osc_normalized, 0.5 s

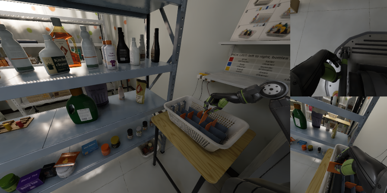R 295 -519 985, 18 36 -92, 98 -8 17, 0, tips 14 40 124, 24 51 125, 6 54 125, -10 43 56, -22 42 51. L 61 179 320, -30 -48 -82, -74 -43 52, 17, tips 15 -30 124, 23 -62 125, 6 -63 125, -10 -41 66, -21 -39 60. Base. Head -29 29. Camera 97 -46 1287, 77 -42 -48, -48 -88 0

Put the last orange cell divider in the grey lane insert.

[0.255, -0.270, -0.322, 0.015, 0.125, -0.016, 1.00, 0.000, 0.000, 0.000, 0.000, 0.000, 0.000, 0.000, 0.000, 0.000, 0.000, 0.000, 0.000, 0.000, 0.000, 0.000, 0.000, 0.000, 0.000, 0.000, 0.000, 0.000, 0.64, 0.000, 0.000, 0.000, 0.000, 0.000, 0.000, 0.000, 0.000, 0.000, 0.000, 0.000, 0.000, 0.000, 0.000, 0.000, 0.000, 0.000, 0.000, 0.000, 0.000]
